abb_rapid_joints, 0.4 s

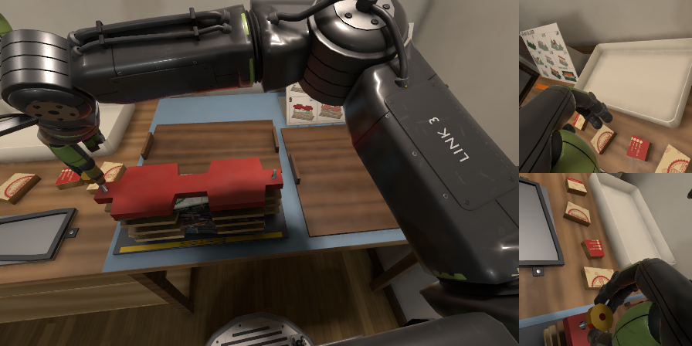R joints 112 -10 -93 83 83 -62 55, 405 234 194, 0 0 -100, 71 70 0, 23, tips 15 27 124, 24 66 125, 6 65 125, -11 43 56, -22 42 51. L joints 135 41 -119 81 85 -90 78, 562 332 311, 1 -1 -100, -69 -72 0, 59, tips 15 -10 124, 24 -83 126, 7 -84 126, -10 -40 66, -22 -39 60. Torso joints 309. Base. Head -10 49. Camera 99 -11 494, 64 -12 -76, -18 -98 0
T_ROB_R: MoveAbsJ [112.0,-9.6,-93.0,83.0,82.5,-62.0,55.3], vmax, fine, tool0;
T_ROB_R: g_MoveTo 22.8;
T_ROB_R: Set_thumb [15.3,27.3,124.3];
T_ROB_R: Set_index [23.7,65.8,125.3];
T_ROB_R: Set_middle [6.2,64.5,124.9];
T_ROB_R: Set_ring [-10.5,43.3,55.6];
T_ROB_R: Set_little [-22.0,41.7,50.8];
T_ROB_L: MoveAbsJ [134.8,40.9,-119.1,81.5,84.9,-89.8,78.4], vmax, fine, tool0;
T_ROB_L: g_MoveTo 58.8;
T_ROB_L: Set_thumb [14.8,-9.6,124.4];
T_ROB_L: Set_index [24.0,-83.0,125.7];
T_ROB_L: Set_middle [6.8,-83.8,125.6];
T_ROB_L: Set_ring [-10.1,-39.7,66.5];
T_ROB_L: Set_little [-21.6,-39.0,59.7];
Set_torso [308.7];
Set_base [0.0,0.0,0.0];
Set_head [-10.3,49.2];

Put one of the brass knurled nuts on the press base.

T_ROB_R: MoveAbsJ [111.7,-9.5,-93.2,83.4,82.1,-61.8,55.6], vmax, fine, tool0;
T_ROB_R: g_MoveTo 8.2;
T_ROB_R: Set_thumb [17.1,43.3,120.1];
T_ROB_R: Set_index [22.3,56.1,122.5];
T_ROB_R: Set_middle [6.0,58.6,122.6];
T_ROB_R: Set_ring [-10.3,42.8,55.6];
T_ROB_R: Set_little [-21.4,41.4,51.2];
T_ROB_L: MoveAbsJ [134.8,40.8,-119.0,81.6,84.9,-89.9,78.5], vmax, fine, tool0;
T_ROB_L: g_MoveTo 58.7;
T_ROB_L: Set_thumb [14.6,-9.8,124.4];
T_ROB_L: Set_index [24.0,-83.4,125.7];
T_ROB_L: Set_middle [6.8,-84.0,125.5];
T_ROB_L: Set_little [-21.3,-39.0,59.9];
Set_base [0.1,0.0,0.0];
